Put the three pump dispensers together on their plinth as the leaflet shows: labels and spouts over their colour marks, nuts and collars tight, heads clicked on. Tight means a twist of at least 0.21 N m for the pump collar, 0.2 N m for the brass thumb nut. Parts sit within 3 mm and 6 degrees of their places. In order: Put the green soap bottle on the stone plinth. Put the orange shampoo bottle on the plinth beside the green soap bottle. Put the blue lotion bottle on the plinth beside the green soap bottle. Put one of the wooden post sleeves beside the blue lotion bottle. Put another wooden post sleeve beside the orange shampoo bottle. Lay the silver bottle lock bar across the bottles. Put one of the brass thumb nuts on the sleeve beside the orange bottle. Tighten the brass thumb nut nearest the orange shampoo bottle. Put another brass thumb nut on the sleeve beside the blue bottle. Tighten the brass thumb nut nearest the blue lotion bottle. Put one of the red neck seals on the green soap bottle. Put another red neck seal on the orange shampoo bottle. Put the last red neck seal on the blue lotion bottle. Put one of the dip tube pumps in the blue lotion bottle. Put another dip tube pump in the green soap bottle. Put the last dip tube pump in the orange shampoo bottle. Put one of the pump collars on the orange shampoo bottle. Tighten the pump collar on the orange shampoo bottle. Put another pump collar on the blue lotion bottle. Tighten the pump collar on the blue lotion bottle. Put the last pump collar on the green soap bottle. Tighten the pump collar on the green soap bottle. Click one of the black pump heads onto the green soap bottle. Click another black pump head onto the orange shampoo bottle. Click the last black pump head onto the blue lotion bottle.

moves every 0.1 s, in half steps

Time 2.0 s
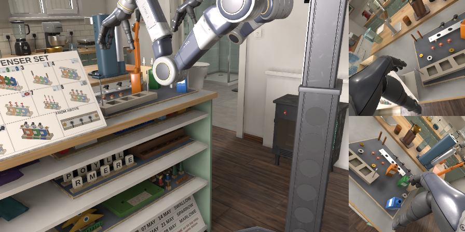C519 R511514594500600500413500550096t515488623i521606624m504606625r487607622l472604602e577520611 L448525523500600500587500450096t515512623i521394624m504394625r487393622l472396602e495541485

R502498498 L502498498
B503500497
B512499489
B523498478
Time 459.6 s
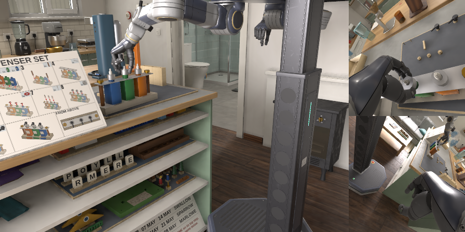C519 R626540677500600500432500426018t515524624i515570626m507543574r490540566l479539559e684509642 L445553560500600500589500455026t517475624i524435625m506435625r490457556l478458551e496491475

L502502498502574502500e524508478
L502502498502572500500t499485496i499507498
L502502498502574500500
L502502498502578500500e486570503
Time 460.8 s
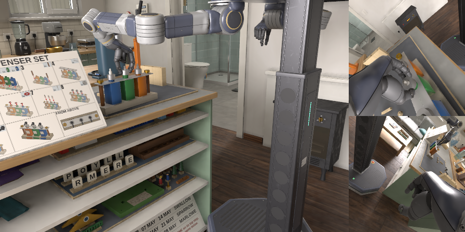C519 R626540677500600500432500426018t515524624i515570626m507543574r490540566l479539559e685509641 L446553560501600501422501437026t514476624i523435625m506435625r490457556l478458551e478509496

L502500498498596500500e462454590
L502500498498560500500
Le494484521
Lt500487497i500505499m500506498
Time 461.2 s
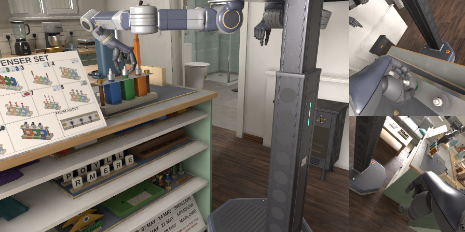C519 R626541678500600500432500426018t515524624i515570626m507543574r490540566l479539559e685509641 L446553560501600499402501478026t514476624i523435625m506435625r490457556l478458551e474502508

L502500498500500500500t501486496i500506498
Lt501485496m500507498
Lt500488498i499505499m500505499
Lt500496500i499501500m500502500
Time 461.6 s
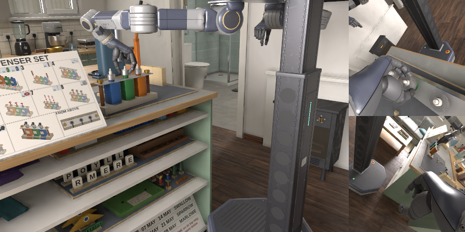C519 R626540677500600500432500426018t515524624i515570626m507543574r490540566l479539559e685509641 L446553560501600499402501478026t515476624i524435625m506434625r490457556l478458551e474502508

Lt500501500i500499500m500499500
Lt500502500i500498500m500498500
L500502498500494500500t500503500i500496500m500496500
L500500498500468500500t500503500i500496500m500496500
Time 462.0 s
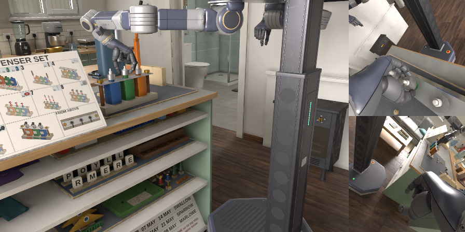C519 R626540677500600500432500426018t515524624i515570626m507543574r490540566l479539559e685509641 L446554560501600499404501473032t514479624i524432625m506431625r490457556l478458551e474502508

L502498498500440500500e519504448
L502500496500428500500t500501500i500497500m500497500r500501502l500501501
L502498496500426502500t500499500i500497500r500501504l500502503e530504433
L502498498500426502500m500498500l501502506
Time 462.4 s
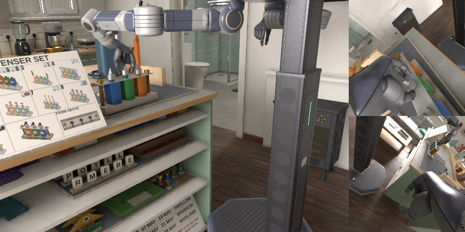C519 R626540677500600500432500426018t515524624i515570626m507543574r490540566l479539559e685509641 L446553560501600499431500428037t514480624i524428625m506428625r490459558l478459553e479504495

L500498498500426500500r500501506l501501503e540496436
L500500498500426500500l500500502
L502498498500424502500r500500504l500500502e545490441
L502498498500424502500r500500502e547478445
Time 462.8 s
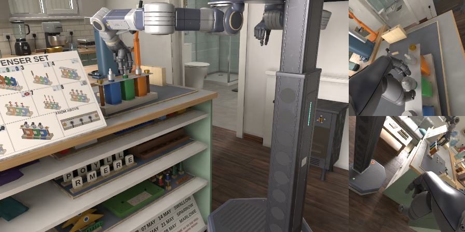C519 R626540677500600500432500426018t515524624i515570626m507543574r490540566l479539559e685509642 L445553560501600499480499402037t515479624i524428625m506427625r490459564l478460557e488502481

L502500498500426502500r500500502
L502500498500426500500l500500502e541456466
L502500498502426500500r500500502
L500500498500428502500
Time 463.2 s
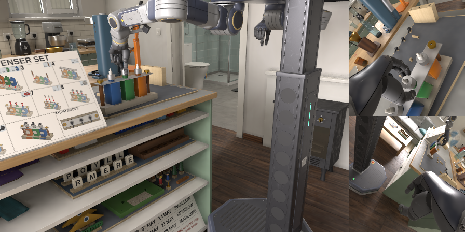C519 R626540677500600500432500426018t515524624i515570626m507543574r490540566l479539559e685510642 L445554560501600500535499406037t515479624i524428625m506427625r490459566l478460559e497493473

L500498500500440502500l501501501e518450498
L502498500502468500500
L502498498502490500500
hold
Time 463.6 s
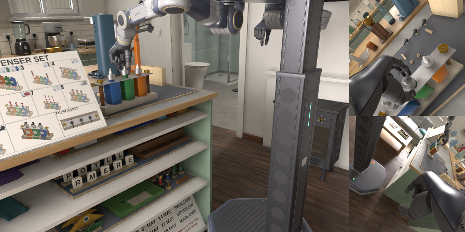C519 R626540677500600500432500426018t515524624i515570626m507543574r490540566l479539559e685509642 L445553560501600500554500416037t515479624i524428625m506427625r490459566l479461560e499487473

hold
hold
Le498518496
Le497534492
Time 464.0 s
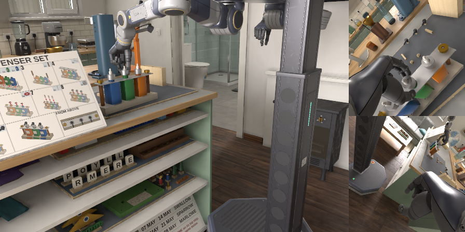C519 R626540677500600500432500426018t515524624i515570626m507543574r490540566l479539559e685509642 L445553560500600500554500416037t515479624i524428625m506427625r490459566l479461560e499488473

Le497536492
hold
Le498510500
L502500500500490500500
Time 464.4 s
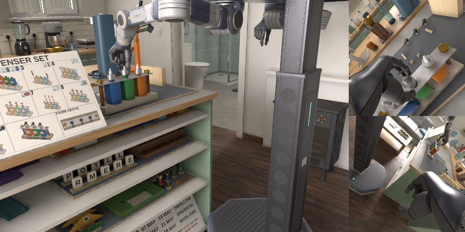C519 R626540677500600500432500426018t515524624i515570626m507543574r490540566l479539559e685509642 L445553560501600500555500416037t515479624i524428625m506427625r490459566l479461560e499493471

L502498500500474500500
L502498500500464500500e501468508
L502500500500460500500e497484506
L500498498500460502500e493500507
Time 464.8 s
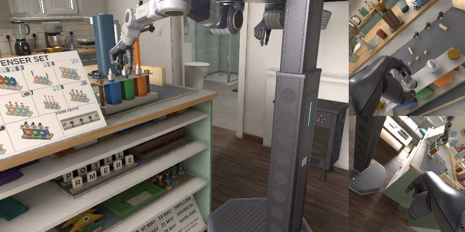C519 R626540677500600500432500426018t515524624i515570626m507543574r490540566l479539559e685509642 L445553560501600500575500434037t515479624i524428625m506427625r490459566l479461560e499488473

L500498498500460502500e489510507
L500500498500460500500
L500500498500460500500
L502498500500460500500
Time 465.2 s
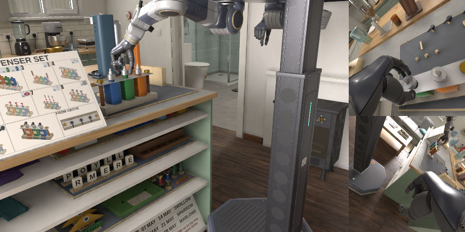C519 R626540677500600500432500426018t515524624i515570626m507543574r490540566l479539559e685509642 L445553560500600500591500459037t515479624i524428625m506427625r490459566l479461560e497488475

L502498500500460500500e476508522
L502498498498460500500e474520519
L500500498500460500500
L500498498500460500500
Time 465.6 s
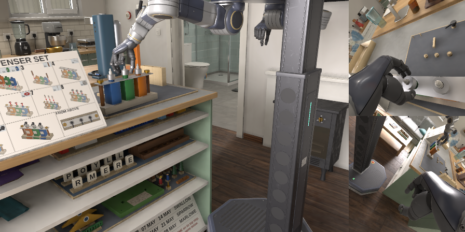C519 R626540677500600500432500426018t515524624i515570626m507543574r490540566l479539559e685509642 L445553560500600500599500488037t515479624i524428625m506427625r490459566l479461560e492490479

L500500498500460500500
L500498500500462500500e474488539
L502498500498462500500
L502498498498460500500e472504539
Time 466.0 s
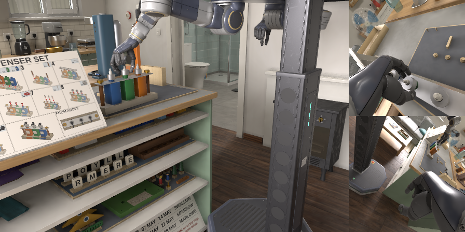C519 R626540677500600500432500426018t515524624i515570626m507543574r490540566l479539559e685509642 L445553560500600500598500518037t515479624i524428625m506427625r490459566l479461560e486488487

L500500498500460500500t500499500m500501500
L500500498500462500500t500495500i500504500m500505500
L502500498500462500500
L502500498500470500500t500495500i500504500m500505500
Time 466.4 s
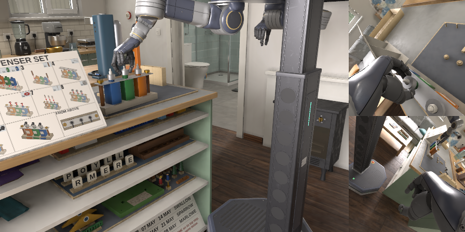C519 R626540677500600500432500426018t515524624i515570626m507543574r490540566l479539559e685509641 L445553560500600500589500545030t515476624i524431625m506431625r490459566l479461560e481490494

Lt500499500i500501500m500501500
Lt501491498i499503499m500504498r500500499l500500499
Lt503480494i499508498m500509496r500500497l500500497
L500500498500526500500t503473491i498512497m500513495l501500497
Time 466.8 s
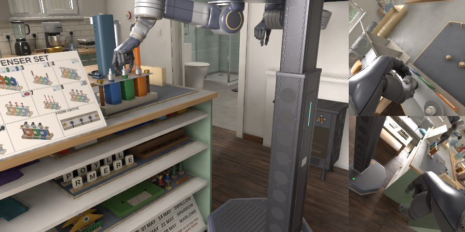C519 R626540677500600500432500426018t515524624i515570626m507543574r490540566l479539559e685509641 L445553560500600500589500546026t515473624i524432625m506433625r490459565l479461558e480491496

L500500498500566500500t503476492m500512496r500500497e535498442
L502500498500590500500t502476492i498512497r500500497l501499497
L502500498500598500500t502477492i499511497e560512416
L502500498502594500500t501479493m499510496r500500497
